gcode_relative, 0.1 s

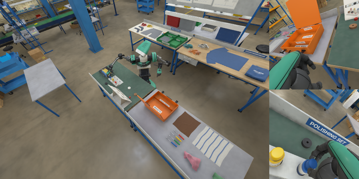R 236 -717 111, 4 4 -100, 47 -88 -1, 18, tips 15 30 124, 24 63 125, 6 63 125, -10 43 56, -22 42 51. L 450 203 183, 6 -19 -98, -98 19 -9, 23, tips 15 -21 124, 15 -73 125, 6 -43 74, -10 -40 66, -21 -39 60. Base. Camera 1903 -119 1656, -63 -6 -78, 5 99 -12

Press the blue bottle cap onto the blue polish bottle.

T1 G91 G1 X0.0 Y-0.1 Z-0.8 A0.0 B0.0 C0.0 S3.5
T2 G91 G1 X0.0 Y0.0 Z0.0 A0.0 B0.0 C0.0 S22.4
